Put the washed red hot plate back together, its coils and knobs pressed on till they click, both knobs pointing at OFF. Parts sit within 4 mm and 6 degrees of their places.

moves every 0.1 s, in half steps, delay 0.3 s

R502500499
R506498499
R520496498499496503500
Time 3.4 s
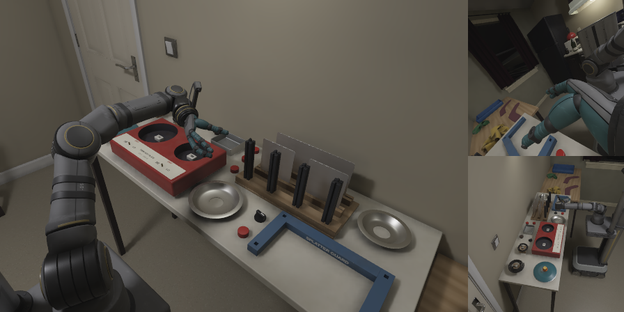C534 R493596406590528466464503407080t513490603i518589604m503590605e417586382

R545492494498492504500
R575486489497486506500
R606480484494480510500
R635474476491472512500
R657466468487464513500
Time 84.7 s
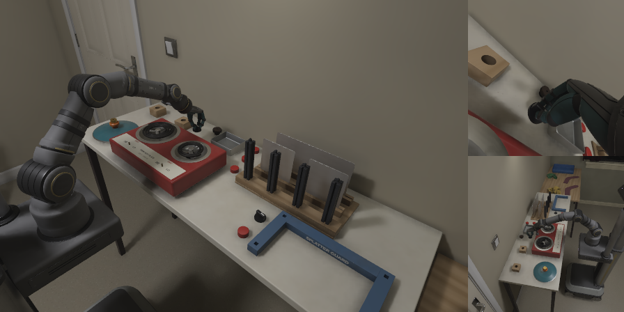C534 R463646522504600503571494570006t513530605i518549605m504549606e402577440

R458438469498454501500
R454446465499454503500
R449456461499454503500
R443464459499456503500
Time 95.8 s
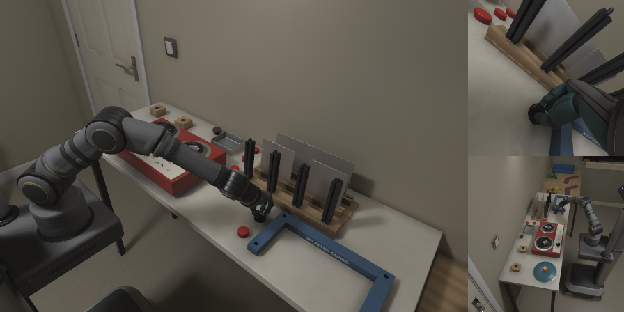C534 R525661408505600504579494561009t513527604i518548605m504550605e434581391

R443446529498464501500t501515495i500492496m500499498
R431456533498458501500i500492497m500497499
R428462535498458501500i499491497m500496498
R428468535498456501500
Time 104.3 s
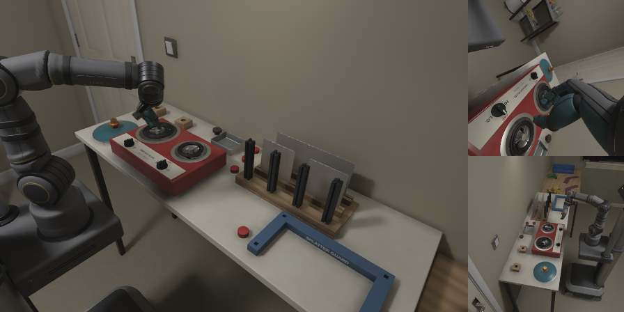C534 R442606446526594522426504568022t513522604i517558606m504557605e377555397

hold
hold
hold
hold
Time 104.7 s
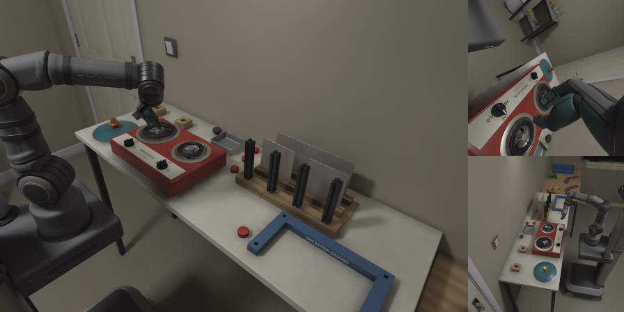C534 R442606446526594522426504568022t513522604i517558606m504557605e377555397

done
